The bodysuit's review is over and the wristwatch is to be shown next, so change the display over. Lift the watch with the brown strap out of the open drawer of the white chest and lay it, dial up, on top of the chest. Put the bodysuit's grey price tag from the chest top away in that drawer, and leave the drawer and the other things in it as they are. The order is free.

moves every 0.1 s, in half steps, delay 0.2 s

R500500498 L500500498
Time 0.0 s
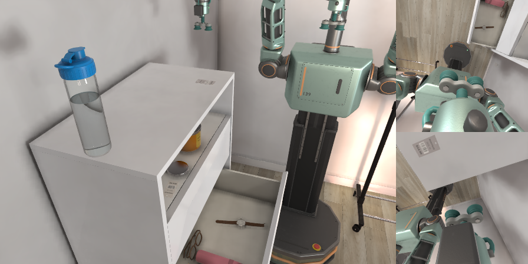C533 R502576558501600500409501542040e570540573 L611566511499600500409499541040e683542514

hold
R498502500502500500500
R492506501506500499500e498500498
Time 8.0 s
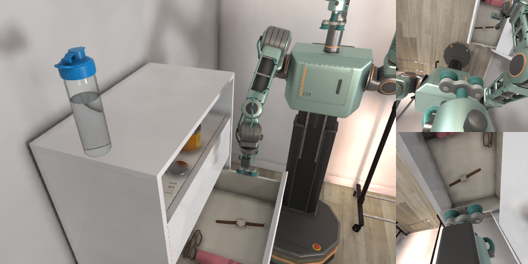C533 R541694472500600500407500536000e565580517 L610566511499600500409499541040e683542514

R494608485e481592468
R494606487e484594474
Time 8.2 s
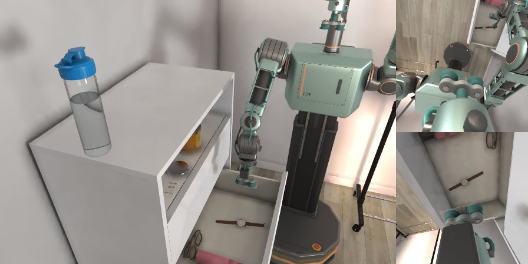C533 R540705470500600500407500536000e563590512 L611566511499600500409499541040e683542514

R496606488
R497606490
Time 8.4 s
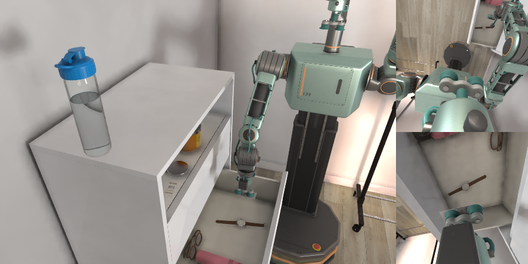C533 R539717468500600500407500536000e561600509 L611566511499600500409499541040e683542514

R497606492
R499606494
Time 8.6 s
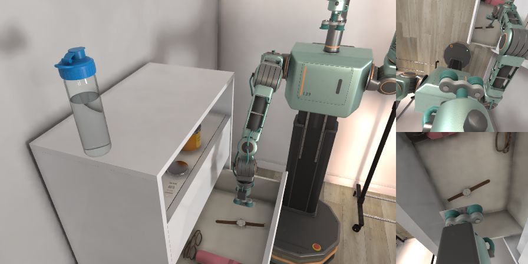C533 R539729467500600500407500536000e559611507 L610566511499600500409499541040e683542514

R499606496
R499598496
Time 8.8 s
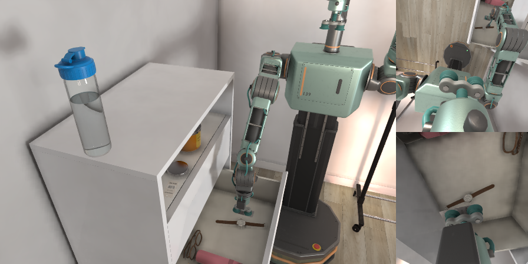C533 R538741466500600500407500536000e558622506 L611566511499600500409499541040e683542514

R500588498
R500564500498498500500
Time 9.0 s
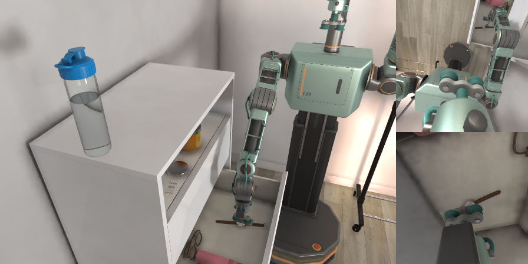C533 R538753466500600500407500536000e557634506 L610566511499600500409499541040e683542514

R500542500
R500520500500500500500
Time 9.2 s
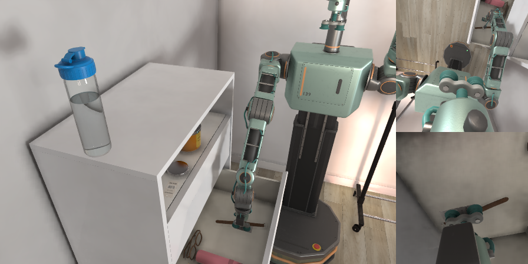C533 R538763465500600500407500536000e556645508 L610566511499600500409499541040e683542514

hold
hold
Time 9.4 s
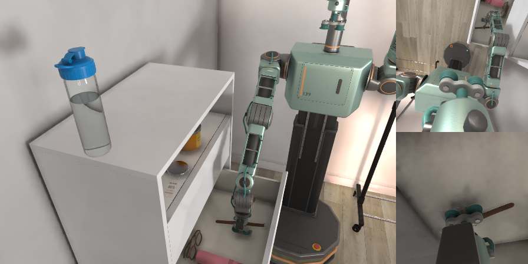C533 R538768465500600500407500536000e556651509 L610566511499600500409499541040e683542514

hold
hold
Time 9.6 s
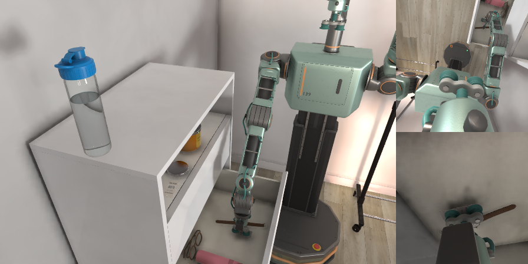C533 R538769466500600500407500536000e556652510 L611566511499600500409499541040e683542514

R500514500
R500526500
R500530500
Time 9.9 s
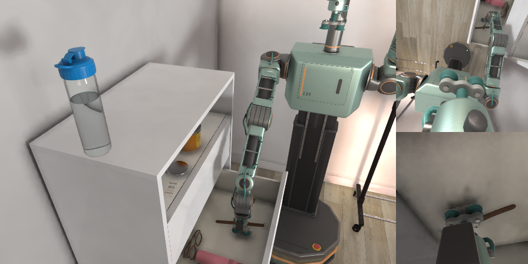C533 R538769465500600500407500536000e556652510 L611566511499600500409499541040e683542514

R500524500
R500520500
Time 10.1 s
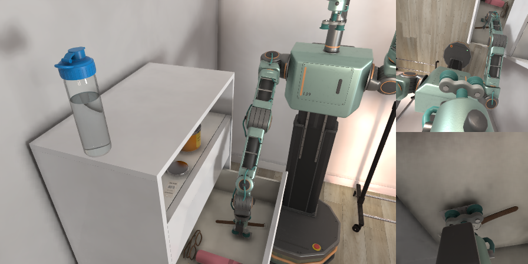C533 R538772465500600500407500536000e556656511 L611566511499600500409499541040e683542514

R500516500500500500530
hold
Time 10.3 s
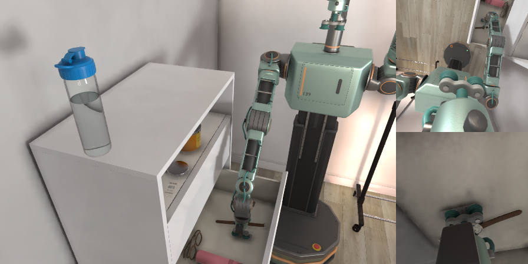C533 R538774465500600500407500536000e556660513 L610566511499600500409499541040e683542514

hold
hold
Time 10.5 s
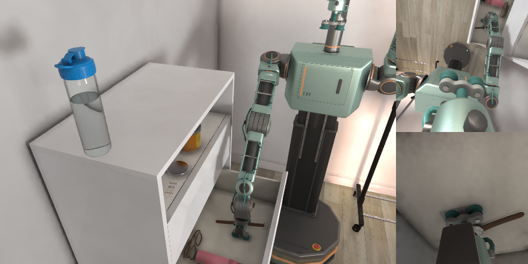C533 R538776465500600500407500536000e556662514 L611566511499600500409499541040e683542514

R500502500
hold
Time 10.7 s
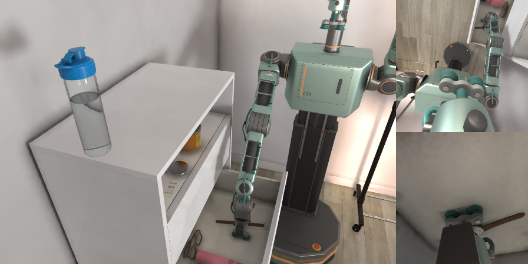C533 R538776465500600500407500536040e556663514 L611566511499600500409499541040e683542514

hold
R500484500
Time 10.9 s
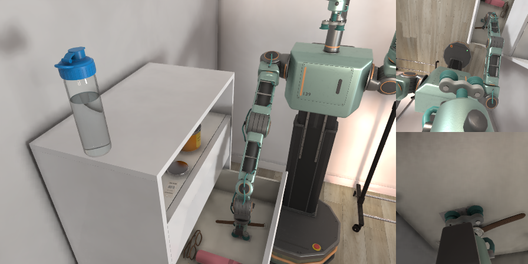C533 R538776465500600500407500536040e556663514 L610566511499600500409499541040e683542514

R502464502
R508448515
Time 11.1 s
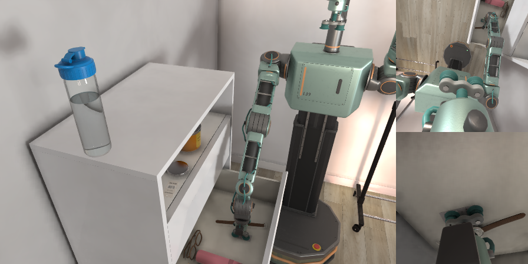C533 R538776465500600500407500536040e556663514 L611566511499600500409499541040e683542514

R517444534
R528458550
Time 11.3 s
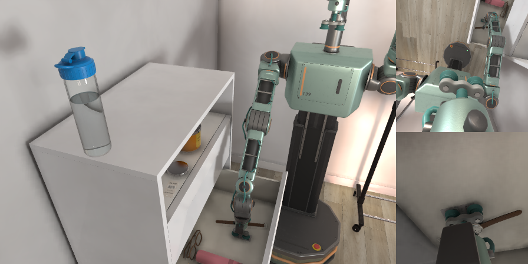C533 R538773466500600500407500536040e556657511 L610566511499600500409499541040e683542514

R533480558
R525494547
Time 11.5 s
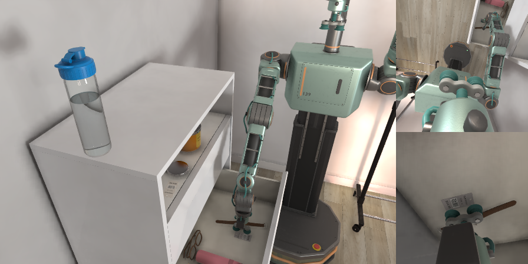C533 R540767469500600500407500536040e557646508 L610566510499600500409499541040e683542514

R517500532
R509500517
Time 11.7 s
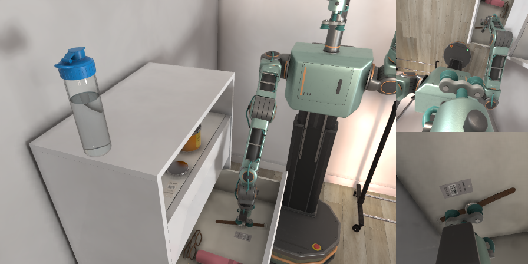C533 R544764475500600500407500536040e558640506 L611566511499600500409499541040e683542514

hold
R502500500
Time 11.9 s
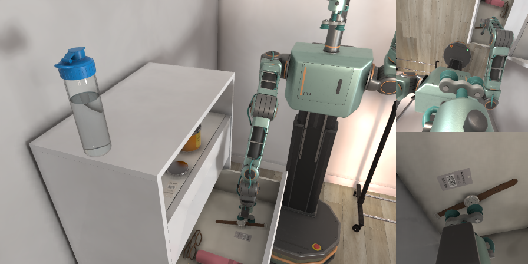C533 R546764479500600500407500536040e559638506 L611566511499600500409499541040e683542514

hold
hold
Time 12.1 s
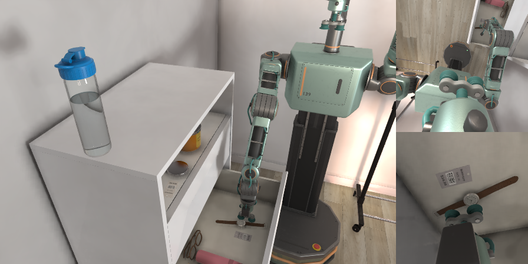C533 R546764480500600500407500536040e559637506 L610566511499600500409499541040e683542514

hold
R498518500500500500460
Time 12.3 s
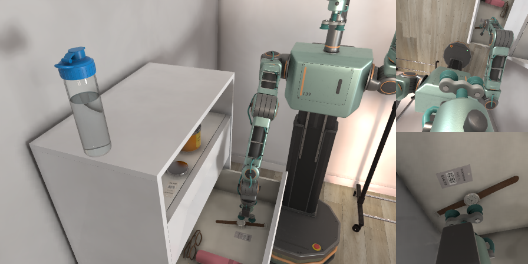C533 R546764480500600500407500536040e559638506 L611566511499600500409499541040e683542514

R498534500
R500538500
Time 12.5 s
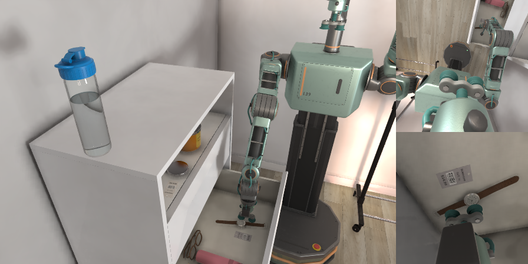C533 R546764479500600500407500536040e559638506 L611566511499600500409499541040e683542514

R500534500
R500526502
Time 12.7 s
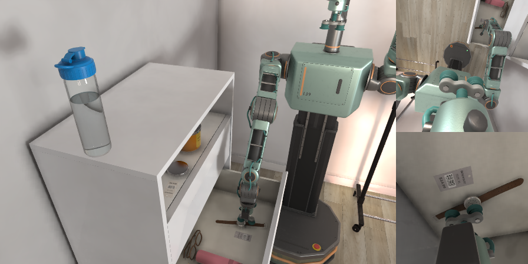C533 R546769480500600500407500536000e559642506 L611566511499600500409499541040e683542514

R500518502
hold
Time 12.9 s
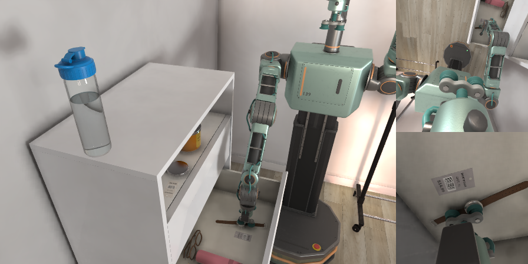C533 R546772480500600500407500536000e559646507 L610566511499600500409499541040e683542514

R502506500
hold
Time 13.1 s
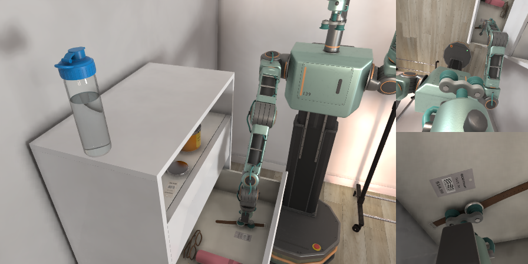C533 R546773480499600501407499536000e559647508 L611566511499600500409499541040e683542514

hold
R500496500
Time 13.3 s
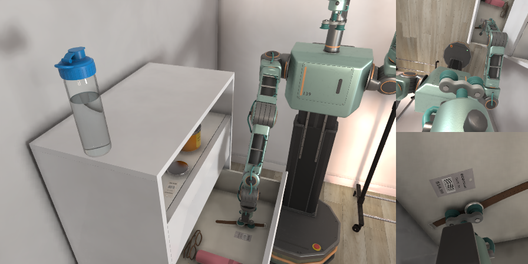C533 R546773480498600501407498536000e560648508 L611566511499600500409499541040e683542514

R500488500
R500474500
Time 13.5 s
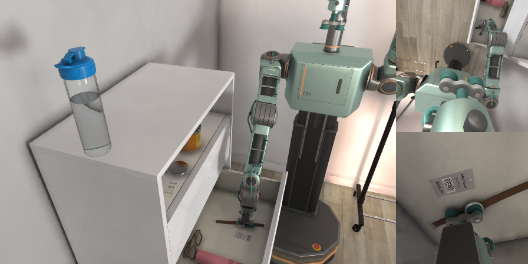C533 R546773480498600501407498536000e560648507 L611566511499600500409499541040e683542514

R500464500
R500466502
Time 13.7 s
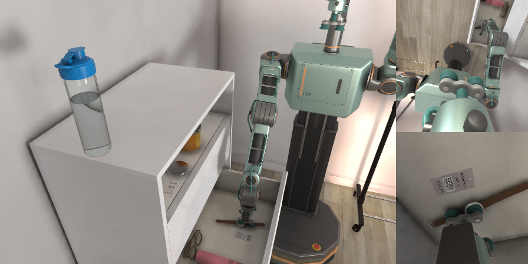C533 R546772480498600501407498536000e560646507 L610566511499600500409499541040e683542514

R502474502
R500486500
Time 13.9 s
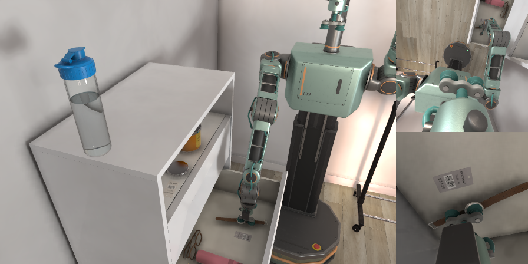C533 R546767480498600501407498536000e560642506 L611566511499600500409499541040e683542514

hold
R500500500497500494500
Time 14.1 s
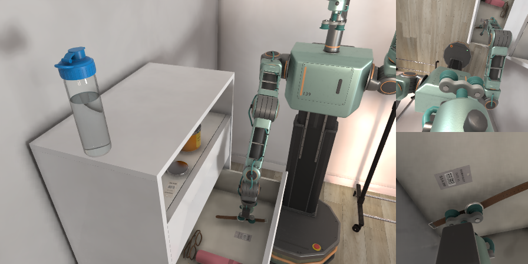C533 R546765480498600501407498535000e560639506 L611566511499600500409499541040e683542514

hold
R500498500497502494500
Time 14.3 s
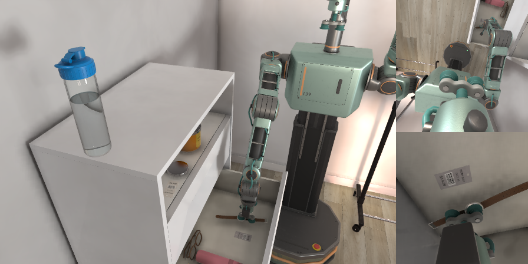C533 R546765480498600501407498535000e560639506 L611566511499600500409499541040e683542514

hold
R500496500497498494500
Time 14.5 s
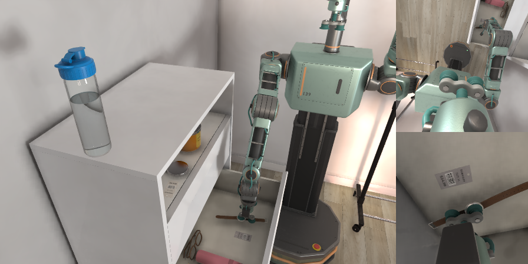C533 R546765480499600500407499536000e560639506 L610566511499600500409499541040e683542514

R502480502497490494500
R505460503499480494500
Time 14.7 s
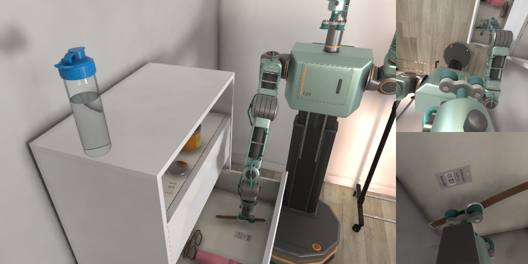C533 R546765480499600500407499536000e559638506 L611566511499600500409499541040e683542514

R507444505499472496500
R507434505499466496500
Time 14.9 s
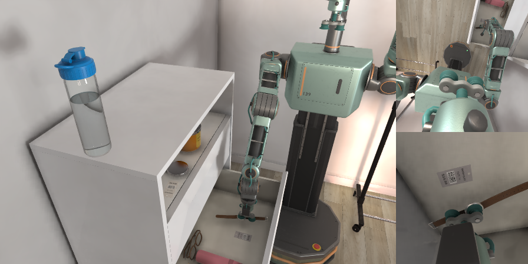C533 R546762480500600500405500531000e560636505 L610566511499600500409499541040e683542514

R507430505499464496500e512432498
R507430505499464496500e501430504
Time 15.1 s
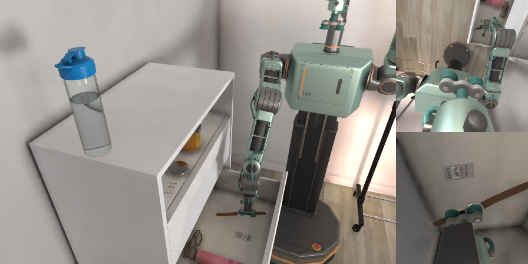C533 R547755480500600499402500519000e562630505 L610566511499600500409499541040e683542514

R507430505499466496500e491428509
R507430505501470496500e488432512
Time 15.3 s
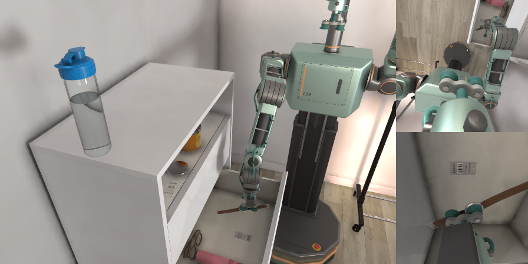C533 R548747481500600499400500505000e564623504 L611566511499600500409499541040e683542514

R507422505501480496500e487424518
R507410505e491414524
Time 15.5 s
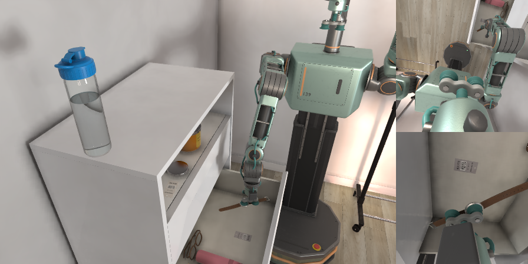C533 R549740481499600499400499493000e564615505 L611566511499600500409499541040e683542514

R509400505e502408528
R507394505e509408533
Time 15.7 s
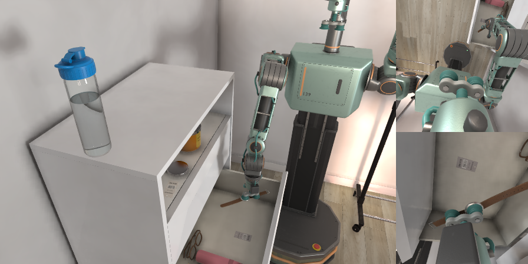C533 R549730482499600499401499486000e564606506 L610566511499600500409499541040e683542514

R507392505e510410539
R507390505e511412545
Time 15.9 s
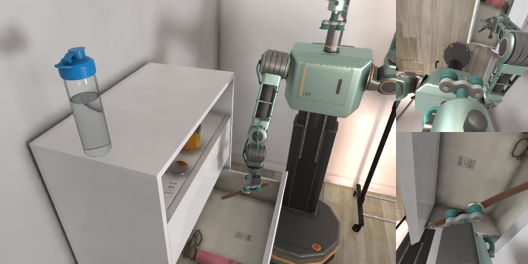C533 R550719482499600499401499486000e565596509 L610566511499600500409499541040e683542514

R507392505e512416551
R507392505e510422555
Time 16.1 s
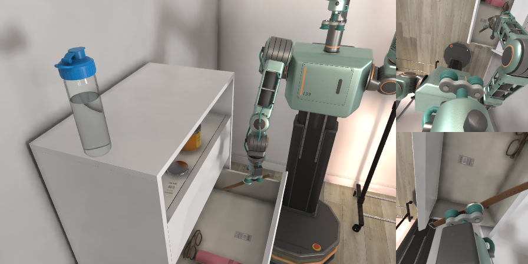C533 R551707483499600499401499486000e568586513 L611566511499600500409499541040e683542514

R507392505e510424557
R507392505e511430559
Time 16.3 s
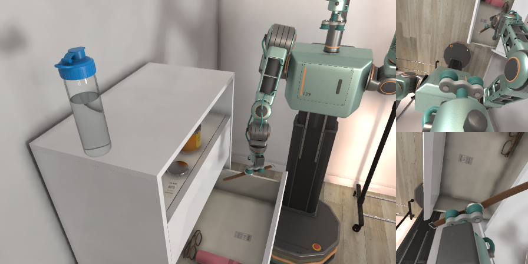C533 R552695484499600499401499486000e570576519 L611566511499600500409499541040e683542514

R505392505e511436563
R505392505e510442565
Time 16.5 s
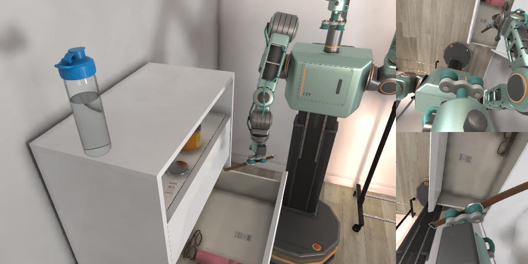C533 R552683484499600499401499486000e573568525 L611566511499600500409499541040e683542514

R505392505e508446566
R507394505e507452564
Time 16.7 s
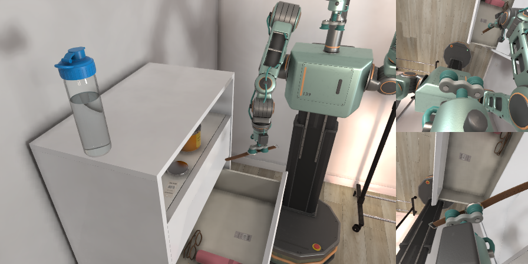C533 R553671485499600499401499486000e575561532 L611566511499600500409499541040e683542514

R507394505e505458562
R507392505e503464562
